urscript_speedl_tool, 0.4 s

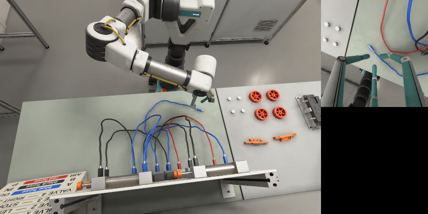R 236 802 360, 17 99 0, -98 17 5, 35, tips 0 -24 200, 21 12 199, -21 12 199. Base. Camera 904, 6 93 37, 100 -6 0

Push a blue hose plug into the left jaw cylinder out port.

speedl(in_tool([0.000, -0.001, 0.036, 0.00, -0.01, -0.02]), a=5)
rq_move(204)
set_thumb([0.000, 0.000, 0.000])
set_index([0.000, 0.000, 0.000])
set_middle([0.000, 0.000, 0.000])
set_base([0.000, 0.000, 0.000])
